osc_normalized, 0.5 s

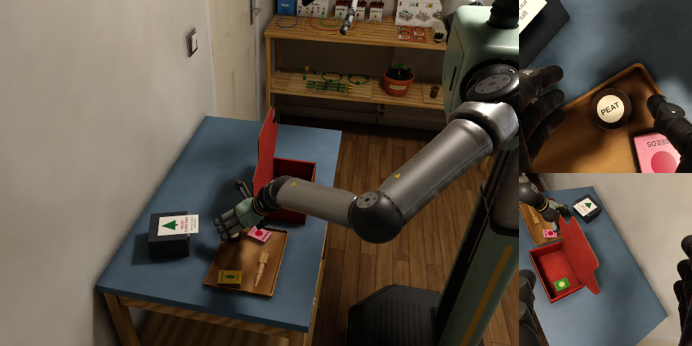R 474 -160 570, 59 55 -59, 81 -42 41, 126, tips 0 -75 145, 23 74 147, 0 74 147, -23 74 147. L 665 212 55, 61 -18 -77, -53 -82 -22, 76, tips 0 48 145, 23 -45 146, 0 -45 147, -23 -46 147. Base. Camera 363 1121 977, 19 -77 -61, -97 -23 -1

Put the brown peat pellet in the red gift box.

[0.000, 0.000, 0.000, 0.000, 0.000, 0.000, -1.00, 0.000, 0.000, 0.000, 0.000, 0.000, 0.000, 0.000, 0.000, 0.000, 0.000, 0.000, 0.000, 0.004, -0.008, -0.003, 0.000, 0.000, 0.000, -0.20, 0.000, 0.000, 0.000, 0.000, 0.000, 0.000, 0.000, 0.000, 0.000, 0.000, 0.000, 0.000, 0.000, 0.000, 0.000]
